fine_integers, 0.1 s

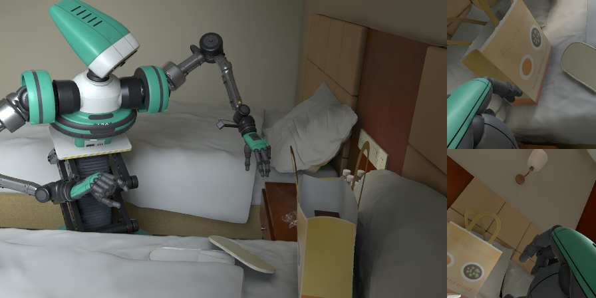R 541 -56 228, 55 71 -44, 31 31 90, 30, tips 15 16 125, 15 78 125, 6 44 74, -10 40 66, -21 39 59. L 503 451 213, 21 2 -98, -98 4 -21, 96, tips 15 12 123, 24 -106 124, 6 -106 126, -10 -41 66, -22 -39 59. Camera 1709 -420 819, -81 49 -34, 50 86 5
54080,-5585,22838,8557,22701,14416,2984,1476,1585,12452,1510,7779,12506,642,4359,7428,-991,4019,6586,-2114,3926,5916,50346,45128,21347,-20601,21393,-1958,9600,1481,1219,12287,2387,-10557,12437,627,-10579,12558,-1011,-4059,6592,-2160,-3901,5935

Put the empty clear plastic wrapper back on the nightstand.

54070,-5598,22839,8556,22705,14419,2995,1482,1595,12453,1468,7866,12519,665,4375,7467,-998,4063,6499,-2171,3901,5939,49964,41496,23393,-19511,22905,-1783,9600,1472,1237,12343,2381,-10554,12441,622,-10597,12556,-1014,-4063,6610,-2092,-3917,5915
